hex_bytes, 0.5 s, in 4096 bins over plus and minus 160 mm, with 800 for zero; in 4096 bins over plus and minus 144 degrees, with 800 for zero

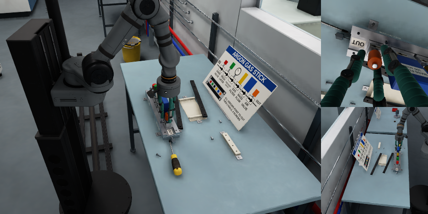R 34 762 968, 0 100 2, -96 0 26, 38. Base. Camera 846, 0 59 81, 100 0 0

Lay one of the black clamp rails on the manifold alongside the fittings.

7F480263E800800800B48800800800
